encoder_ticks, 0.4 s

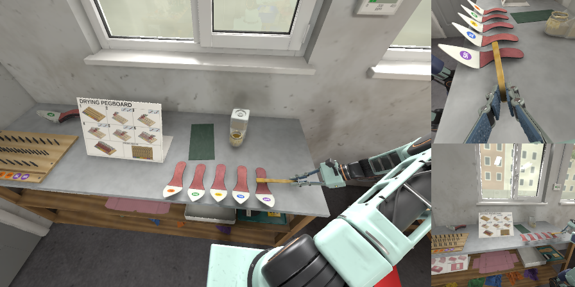R joints 53 68 11 84 28 67 15, 432 -176 38, 8 76 -64, 98 7 20, 13. Torso joints 404. Base. Head 6 49. Camera -2 143 758, 66 7 -75, 10 -99 0
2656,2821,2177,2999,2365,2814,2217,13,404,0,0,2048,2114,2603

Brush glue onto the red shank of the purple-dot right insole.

2664,2832,2168,2962,2359,2841,2221,9,404,0,0,2048,2112,2602
